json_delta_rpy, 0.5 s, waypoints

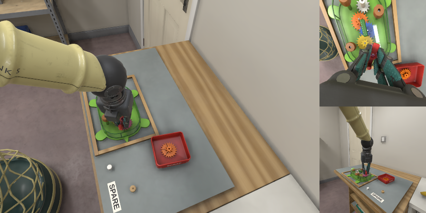R 741 -244 89, 12 14 -98, 80 -60 1, 17. Camera 667 -559 594, 32 49 -81, 88 -48 6

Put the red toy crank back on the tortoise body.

{"arm": {"position": {"x": 3.2, "y": 4.1, "z": -2.6}, "rotation": {"roll": 0.0, "pitch": 0.1, "yaw": 0.0}, "grip": 0.00}}
